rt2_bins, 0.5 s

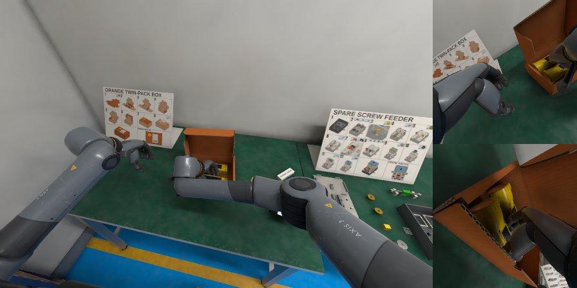R 543 105 830, -7 -45 -89, 99 6 -11, 38, tips 17 18 124, 26 73 125, 6 73 125, -15 70 121. L 485 345 973, 1 -14 -99, -100 1 -1, 44, tips 17 -16 124, 26 -77 125, 6 -77 125, -15 -77 121. Base. Head 9 43. Camera 132 14 1443, 72 12 -68, 16 -99 0

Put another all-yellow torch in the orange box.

0 128 128 128 128 128 128 122 128 124 128 128 133 128 128 133 128 127 134 128 128 128 128 128 128 128 138 128 128 128 128 128 128 128 128 128 128 128 128 128 128 128 128 128
